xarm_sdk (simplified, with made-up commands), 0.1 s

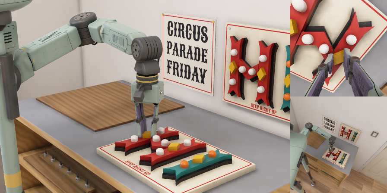R 377 -426 61, 0 0 -100, -10 100 0, 22. Base. Camera -750 -964 556, 86 42 -30, 43 -90 -1
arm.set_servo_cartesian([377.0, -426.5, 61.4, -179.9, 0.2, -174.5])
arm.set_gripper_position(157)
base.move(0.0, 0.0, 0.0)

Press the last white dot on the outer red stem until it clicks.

arm.set_servo_cartesian([376.9, -426.5, 63.4, -179.8, 0.2, -174.5])
arm.set_gripper_position(263)
base.move(-0.1, 0.0, 0.0)
